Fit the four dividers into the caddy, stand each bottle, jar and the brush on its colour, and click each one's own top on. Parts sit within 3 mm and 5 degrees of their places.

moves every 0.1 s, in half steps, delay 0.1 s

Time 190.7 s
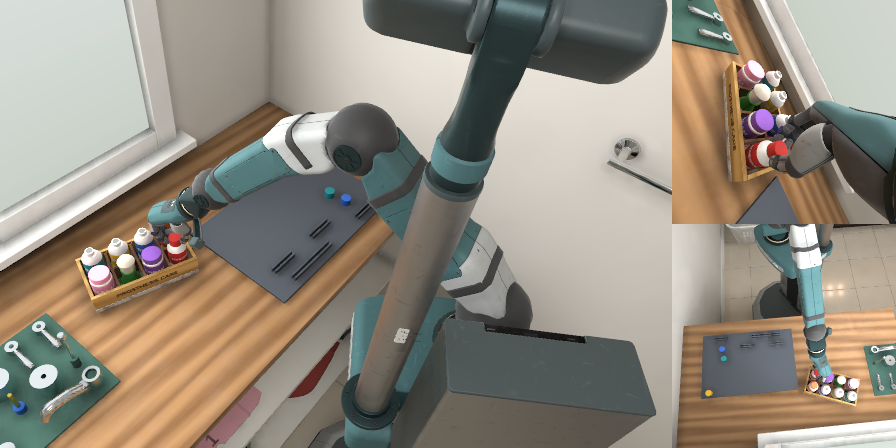C549 R434726431505598517403501526018t514530624i525563626m507562624e518614388

R500500500t500499500i500501500m499501500
Rt500497500i500504500m500503500
Rt500496500i500505500m500505500
R501500499t501495500i499507500m500507501
Rt501497500i499504500m500506501
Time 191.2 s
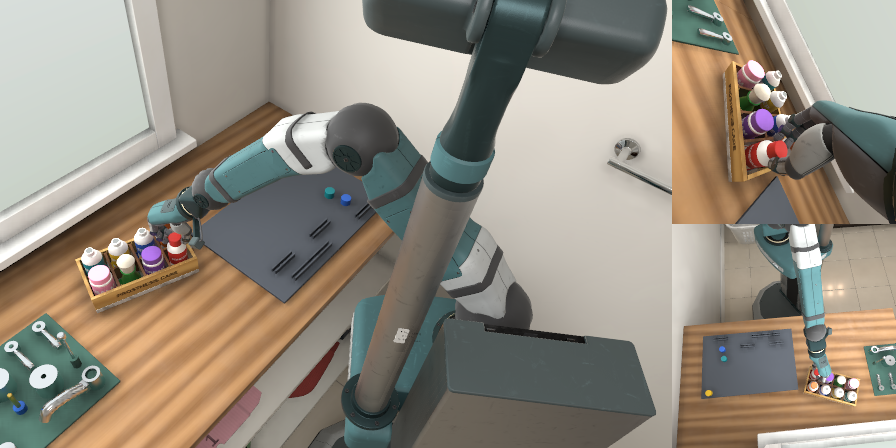C549 R434726431505598517403501526024t513526624i525566626m506566624e518614388

R500498500m500502501
Rt501500500
Ri500499500
hold
R501494501t500497500i500503500m501503500
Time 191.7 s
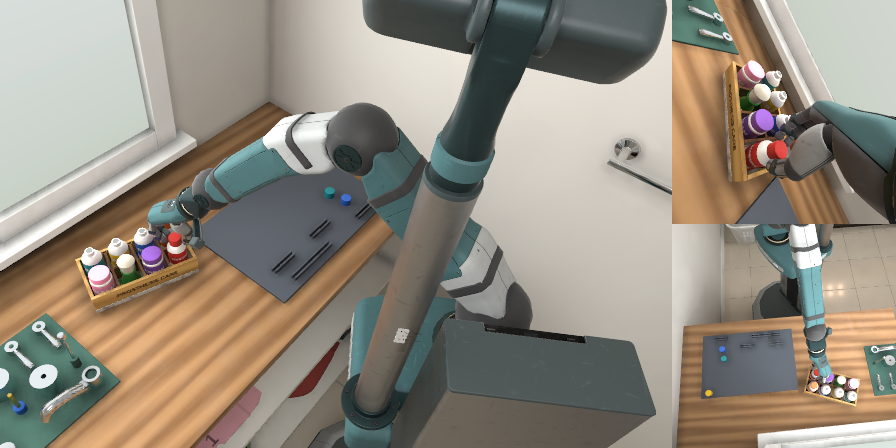C549 R434725431505598517403501526031t515523624i524570626m506570626e518614388

R506472503
R515452510500504500500
R544460533499512501500
R576486555496522501500
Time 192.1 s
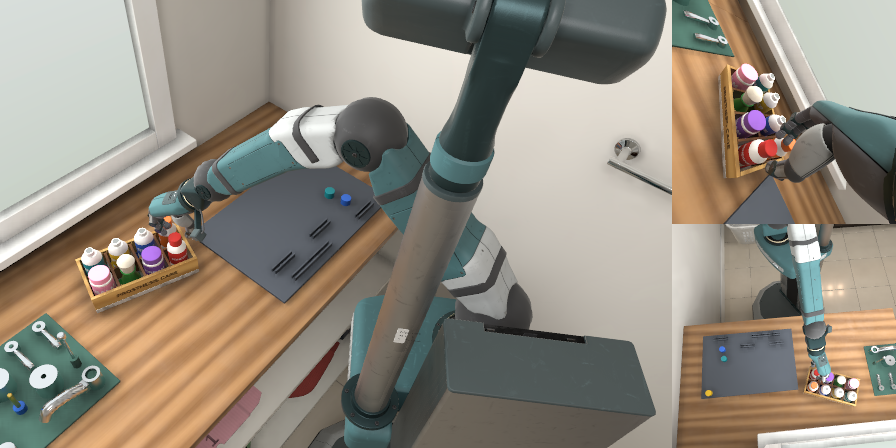C549 R436719432505598517404500527037t514521624i524573626m507573626e521611387

R594506571494528503500
R598512576494530503500
R599516577496530504500t501500500
R602518577496530504500
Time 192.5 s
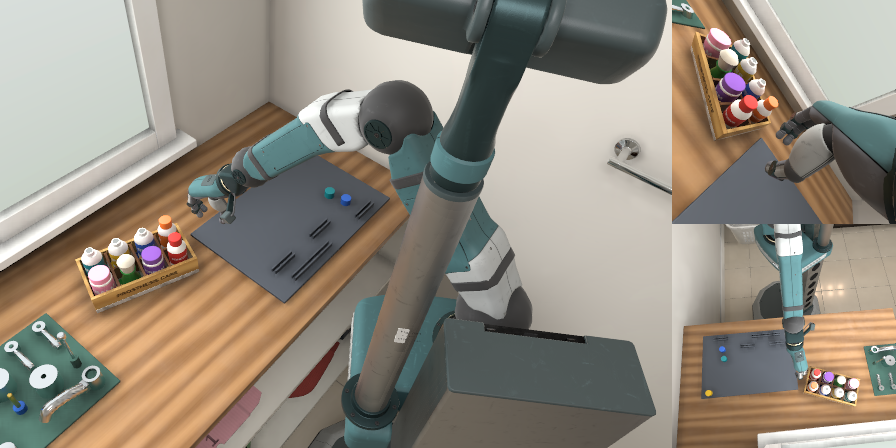C549 R455720446506599512411500546037t514521624i524573626m507573626e528606391

R603518579494532503500
R602516577494532503500
R600516579497532503500
R602516577497532503500
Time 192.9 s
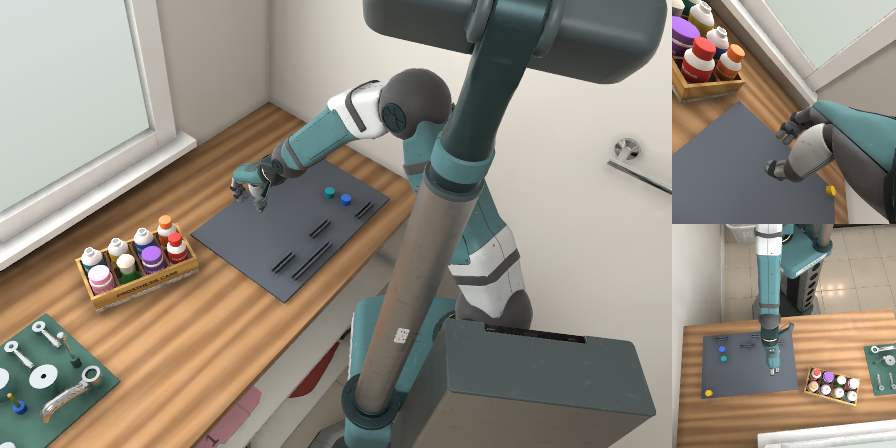C549 R475724461505600507424500565037t515521624i524573626m507573626e536605398

R602516577497532503500
R603516579497532503500
R605516577497532503500
R603516576497532503500
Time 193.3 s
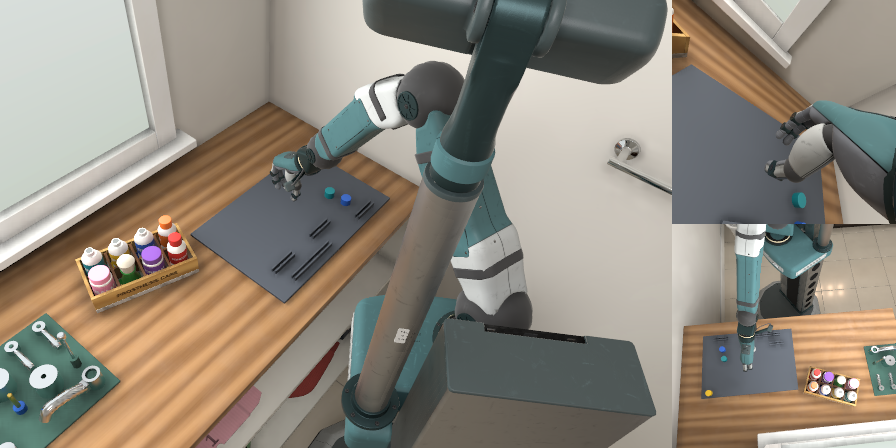C549 R495727476504600503440500580037t515521624i524573626m507573626e543606405

R603516576498532504500
R601520573498530504500
R583532560498526504500
R561542545499518501500
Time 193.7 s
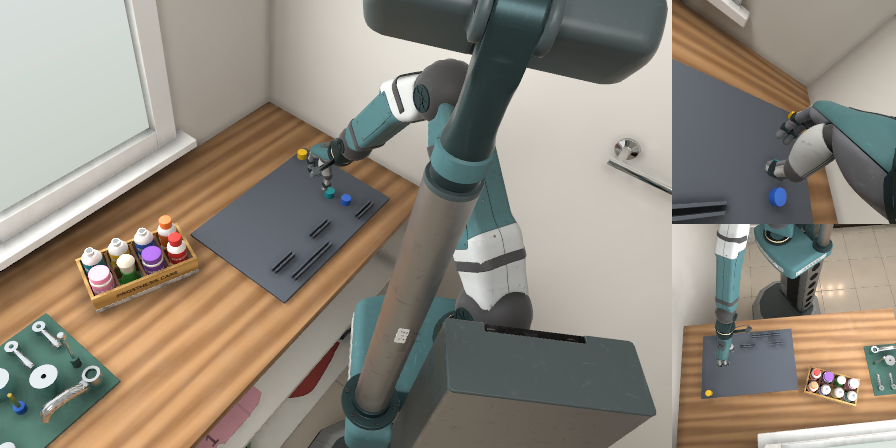C549 R515731491501600501460500591037t515521624i524573626m507573626e550610413

R534540525500510500500
R515530510
R506516500
R501506499
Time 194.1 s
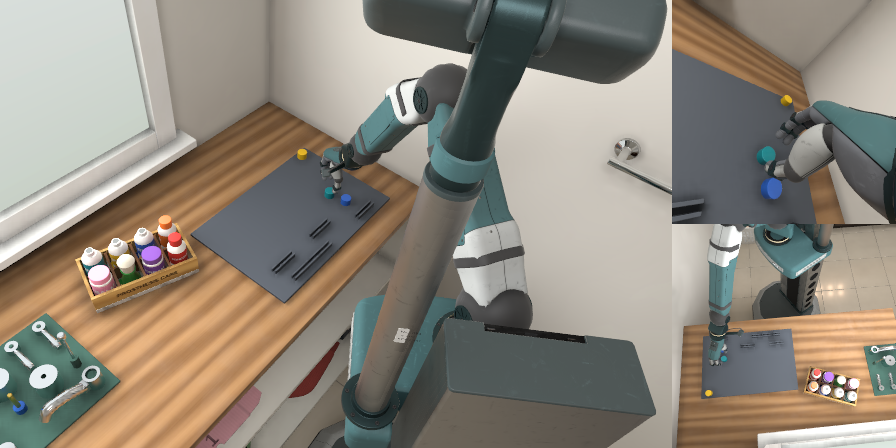C549 R521739495500600500465500594037t515521624i524573626m507573626e553615419

R500502500500500500500
hold
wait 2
R499514501
R497528503t500505500i500493499m500494499
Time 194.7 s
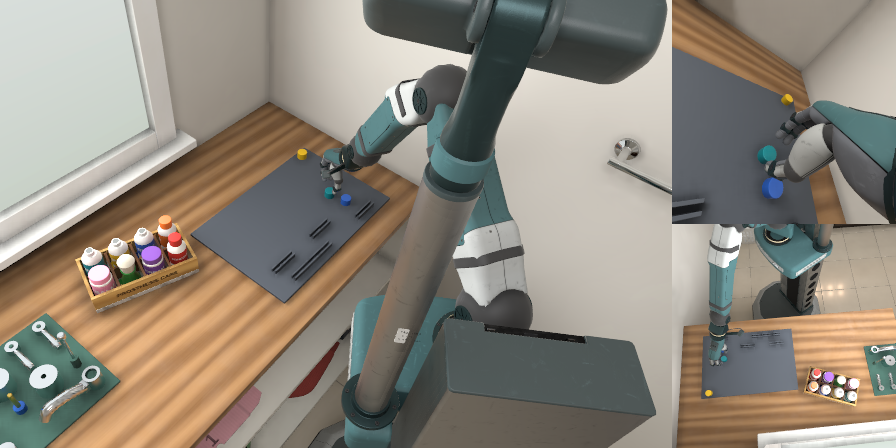C549 R521739495500600500465500594037t515521624i524573626m507573626e552616420

R499536501
R500530500i500494500m500495500
R500520500t500504500i500496500m500496500
Ri500496500m500496500
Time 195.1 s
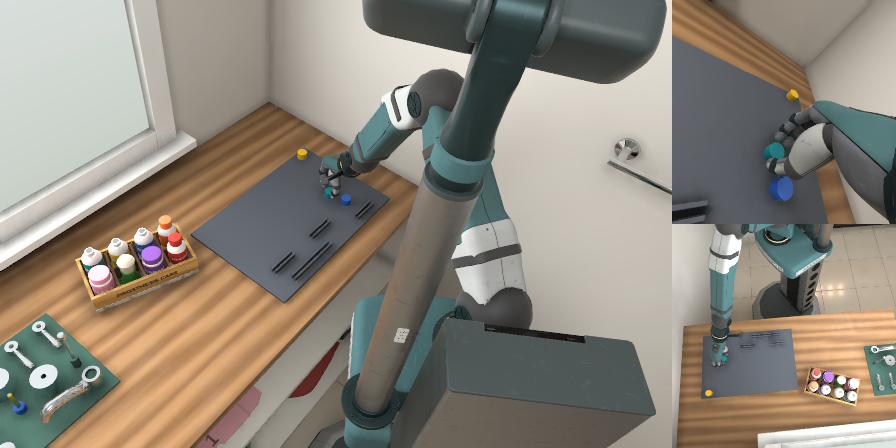C549 R520746495500600500465500594026t515525624i524566625m507567625e551621423

Rt500504500i500495500m500495500
Rt500499500i500495500m500495500
Rt500501500i500499500m499500500
Rt500506499i499499499m499499499
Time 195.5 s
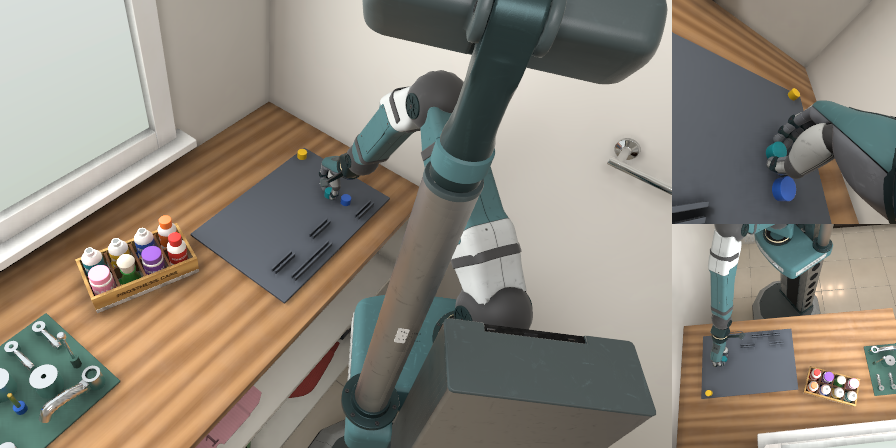C549 R520746495500600500465500594022t515526625i524563626m507563626e551621423

Rt501511498i499498499m499499499
Rt501512497m500496498
R501494499t501510497i499495498
R501470499i499494498m500494498
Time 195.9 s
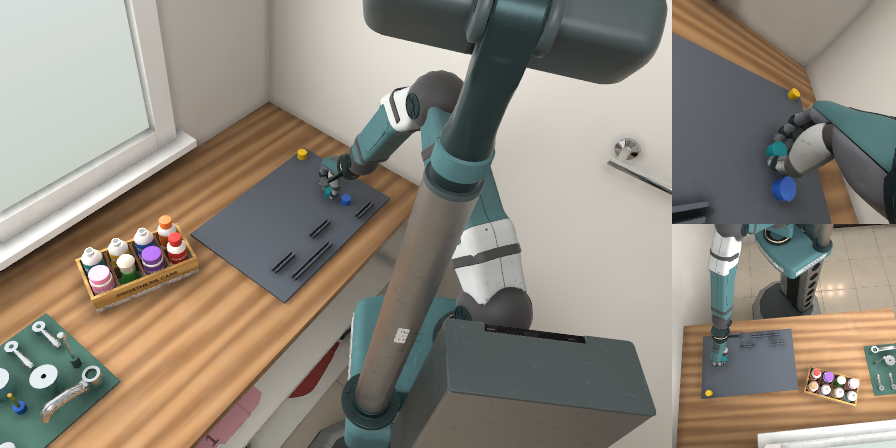C549 R520746495500600500465500594020t515529624i524564626m506564625e551620423

R500440500i499493498
R496408498i499494499
R489390494500498500500
R470388482500492500500
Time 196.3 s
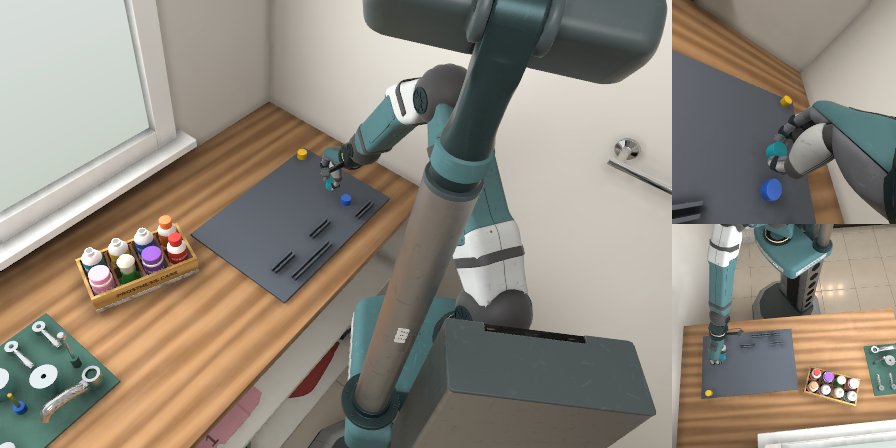C549 R520735495500600500465500594020t515528624i524563625m506563625e553614418

R446400468500488500500
R421428453500482500500
R402456444499478499500
R392480437499476499500
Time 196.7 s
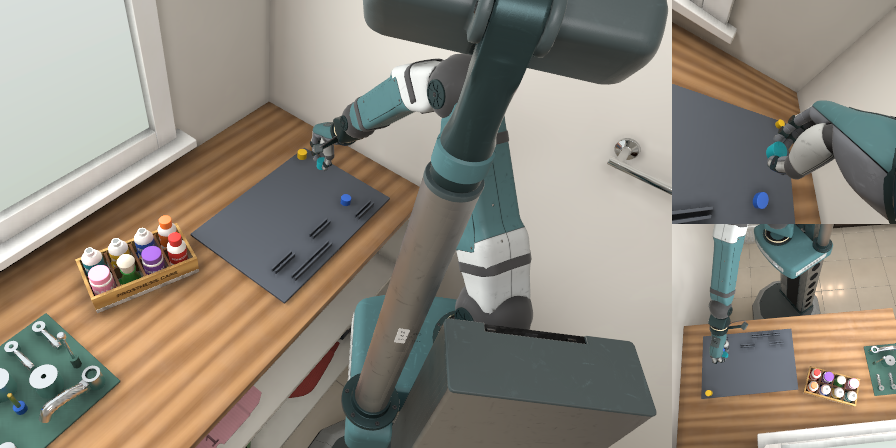C549 R510715489500600501458499591020t515528624i523562626m506563625e553603406

R388494435500476500500
R386500434499476501500
R386500434499476501500
R386500434500476500500
